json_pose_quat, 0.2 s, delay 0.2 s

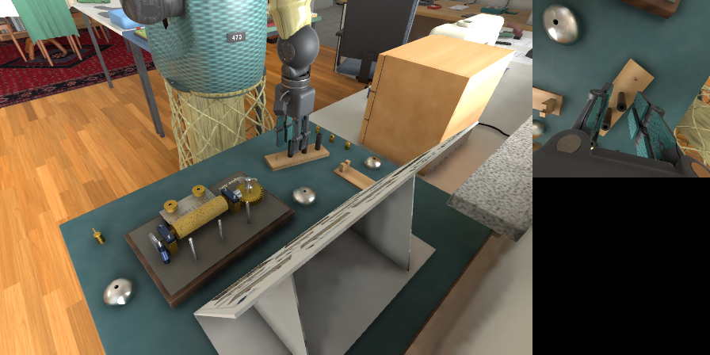R 555 -13 60, -1 0 -100, -97 -26 1, 37. Base. Camera 1069 -358 470, -67 35 -65, 47 88 -1
{"arm": {"position": [0.555, -0.013, 0.060], "rotation": [0.003, 0.793, -0.609, -0.002], "gripper": 0.037}, "base": [0.000, 0.000, 0.000]}

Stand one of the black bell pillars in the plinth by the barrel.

{"arm": {"position": [0.554, -0.013, 0.061], "gripper": 0.001}}
